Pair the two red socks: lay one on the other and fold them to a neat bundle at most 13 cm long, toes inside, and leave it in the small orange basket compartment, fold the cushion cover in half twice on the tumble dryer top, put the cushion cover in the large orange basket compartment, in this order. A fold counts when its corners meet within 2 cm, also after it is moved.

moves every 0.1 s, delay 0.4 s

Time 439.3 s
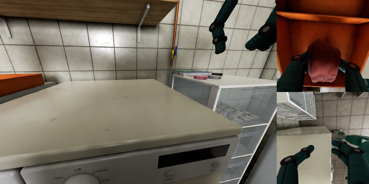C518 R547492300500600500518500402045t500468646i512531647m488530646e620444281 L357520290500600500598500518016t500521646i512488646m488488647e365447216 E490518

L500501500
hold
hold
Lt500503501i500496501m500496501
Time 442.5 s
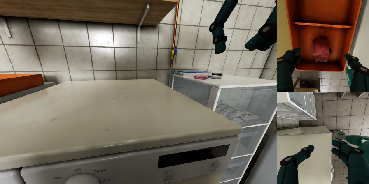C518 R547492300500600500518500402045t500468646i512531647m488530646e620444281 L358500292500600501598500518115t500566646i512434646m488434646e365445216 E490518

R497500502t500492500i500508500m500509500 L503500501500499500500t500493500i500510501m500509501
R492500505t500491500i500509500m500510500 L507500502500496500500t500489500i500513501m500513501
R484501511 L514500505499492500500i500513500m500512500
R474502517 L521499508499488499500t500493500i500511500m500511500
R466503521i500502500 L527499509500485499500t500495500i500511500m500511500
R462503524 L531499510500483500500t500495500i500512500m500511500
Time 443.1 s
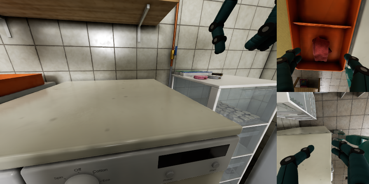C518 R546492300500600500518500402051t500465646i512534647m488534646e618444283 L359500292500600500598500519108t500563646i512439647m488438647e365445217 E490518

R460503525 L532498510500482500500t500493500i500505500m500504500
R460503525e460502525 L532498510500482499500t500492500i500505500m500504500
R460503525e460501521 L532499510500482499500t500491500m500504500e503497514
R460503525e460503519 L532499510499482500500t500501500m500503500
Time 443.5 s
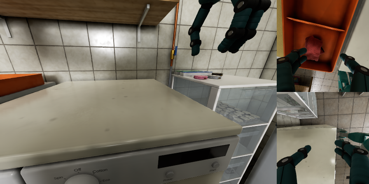C518 R534493308500600499518499402063t500460646i512539647m488540646e605447296 L369500296500600500593500538084t500554646i512453647m488453647e366446221 E490518

R462503524e460504516 L532498510500482500500t500491499i500511499m500510499
R464503523e463501512 L532499510500482499500t500498500i500501500m500501500
R471502518 L531498510500482499500t500496500
R481502512 L531499510499482500500
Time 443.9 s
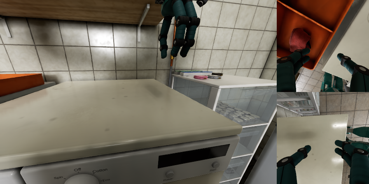C518 R516494319500600499518499402063t500459646i512540647m488540646e587448307 L383499300500600500579500562069t500545646i512459647m488458647e367445227 E490518

R489500507 L532497510500482500500t500499500
L532499510500482499500
L532499510500482499500
L532498510500482500500
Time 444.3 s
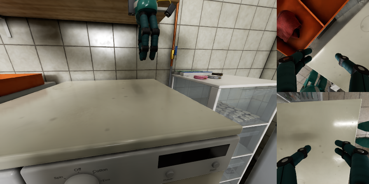C518 R502495328500600499518499402063t500459646i512540647m488540646e574448311 L397498305500600500559500581064t500542646i512462647m488461647e369444236 E490518

L532498510500482500500
L531499511500482500500e513496523
L531499511500482499500e515494523
L532498510500482499500
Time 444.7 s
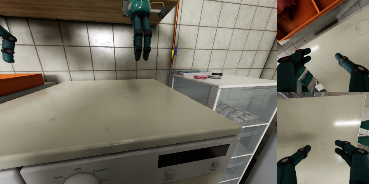C518 R500496329500600500518500402063t500459646i512540647m488540646e573448311 L411497309500600500535500594064t500541646i512461647m488460647e373444246 E490518

L531499510499482500500
L529498510500483500500
L524499508500486500500
L517499505500491499500
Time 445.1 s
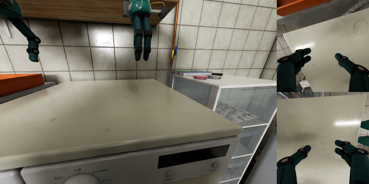C518 R500496329500600500518500402063t500459646i512540647m488540646e573449311 L425497314500600500508500600064t500541646i512461647m488460647e379442256 E490518

L510500503500495499500
hold
hold
L499500500500500500500
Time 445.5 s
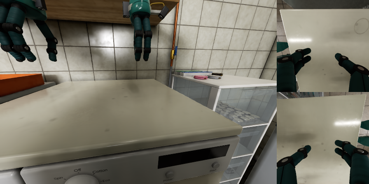C518 R500496329500600500518500402063t500459646i512540647m488540646e573449311 L437497318499600500485500599064t500541646i512461647m488460647e385441263 E490518

hold
hold
hold
B500501500
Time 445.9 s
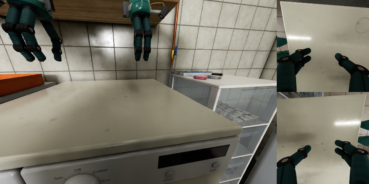C518 R500496329500600500518500402063t500459646i512540647m488540646e573449311 L439497318500600500482500598064t500541646i512461647m488460647e386441264 E490518

B500503500
B499505500
B499506500
L500500499 B499508500
B499511500
L500500500 B499513500
B499514500
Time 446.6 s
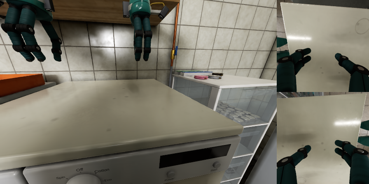C518 R500496329500600500518500402063t500459646i512540647m488540646e572449311 L439497318500600500482500598064t500541646i512461647m488460647e386441264 E490518

B499515500
B498517500
B498519500
B498521500
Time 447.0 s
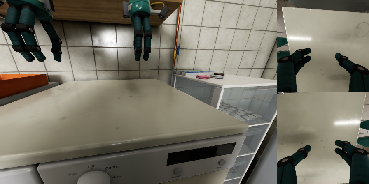C518 R500496329500600500518500402063t500459646i512540647m488540646e572449311 L439497318500600500482500598064t500541646i512461647m488460647e385441264 E490518

B498523500
B498524500
B498525500
B497527501
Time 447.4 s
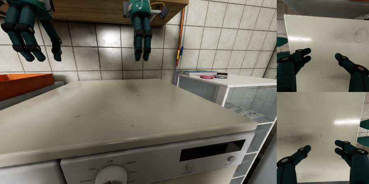C518 R500496329500600500518500402063t500459646i512540647m488540646e571449311 L439497318500600500482500598064t500541646i512461647m488460647e385441264 E490518

B497529501
B497530500
B497531500
B497532500
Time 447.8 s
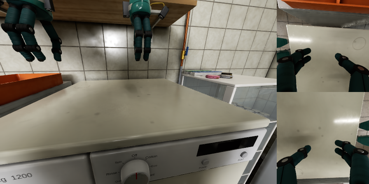C518 R500496329500600500518500402063t500459646i512540647m488540646e571449310 L439497318500600500482500598064t500541646i512461647m488460647e384441263 E490518

B497533500
B497534500
B497535500
B497536500
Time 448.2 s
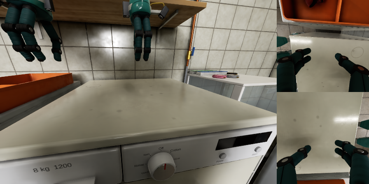C518 R500496329500600500518500402063t500459646i512540647m488540646e571449310 L439497318500600500482500598064t500541646i512461647m488460647e384441263 E490518

B496537500
B496538500
B496539501
B497539501
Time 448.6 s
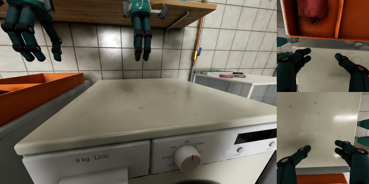C518 R500496329500600500518500402063t500459646i512540647m488540646e571449310 L439497318500600500482500598064t500541646i512461647m488460647e384441263 E490518

B497539500
B496539500
B496540500
B496540500
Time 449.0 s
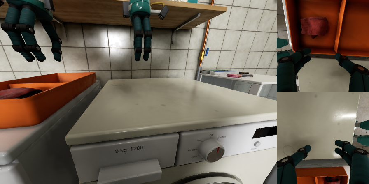C518 R500496329500600500518500402063t500459646i512540647m488540646e571449310 L439497318500600500482500598064t500541646i512461647m488460647e384441263 E490518

B496540500
B496540500
B496540500
B496540500
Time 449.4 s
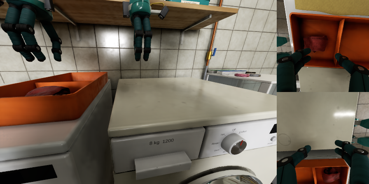C518 R500496329500600500518500402063t500459646i512540647m488540646e570449310 L439496318500600500482500598064t500541646i512461647m488460647e384441263 E490518

B497540501
B497540501
B496539500
B496538500
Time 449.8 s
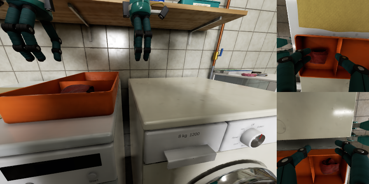C518 R500496329500600500518500402063t500459646i512540647m488540646e570449310 L439497318500600500482500598064t500541646i512461647m488460647e384441263 E490518

B496537500
B497537500
B497536500
B497535500
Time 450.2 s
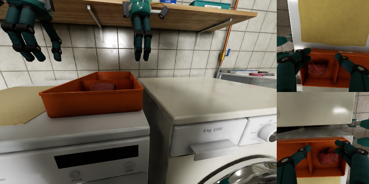C518 R500496329500600500518500402063t500459646i512540647m488540646e571449310 L439497318500600500482500598064t500541646i512461647m488460647e384441263 E490518

B496535500
B497534500
B497532500
B497531501
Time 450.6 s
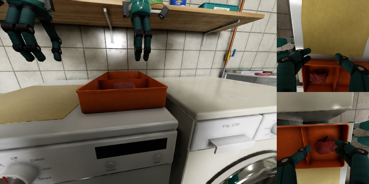C518 R500496329500600500518500402063t500459646i512540647m488540646e571449310 L439497318500600500482500598064t500541646i512461647m488460647e384441263 E490518

B497530501
B497528500
B497527500
B498526500
